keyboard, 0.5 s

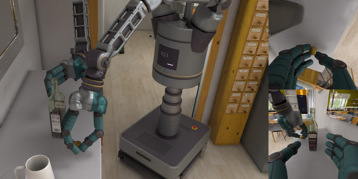R -275 649 1049, -8 22 -97, -100 0 8, 106, tips 0 -68 232, 37 66 235, 0 66 235, -37 66 235. L -173 742 804, -18 91 -37, 94 27 20, 12, tips 0 20 231, 37 -21 234, 0 -21 234, -37 -12 231. Camera 1649, 3 51 86, 100 -7 0

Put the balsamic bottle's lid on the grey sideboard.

R> r2 w6 L> a1 f24 w1 e1 x11 thumb 0 6 3 index 0 -2 1 middle 0 -2 1 ring 0 -2 1
